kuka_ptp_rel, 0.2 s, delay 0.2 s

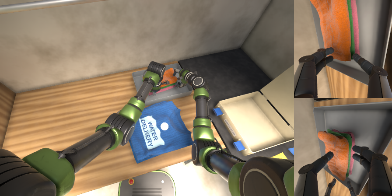R joints 7 16 82 54 -42 123, 725 -197 120, 49 25 -84, -74 -38 -55, 47, tips 0 -33 146, 12 32 147, -12 31 147. L joints -27 35 63 2 -102 32, 681 -42 110, 58 5 -81, -81 -6 -58, 47, tips 0 33 146, 12 -31 147, -12 -32 147. Torso joints 668. Base. Head 0 57. Camera 104 -1 860, 54 0 -84, 0 -100 0

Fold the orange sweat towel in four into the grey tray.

R: PTP_REL {A1 0.18, A2 -0.25, A3 3.43, A4 -2.01, A5 -2.25, A6 3.05}
R: GRIP(50.3)
L: PTP_REL {A1 -0.30, A2 -0.08, A3 3.21, A4 0.07, A5 -3.12, A6 0.44}
L: GRIP(49.8)
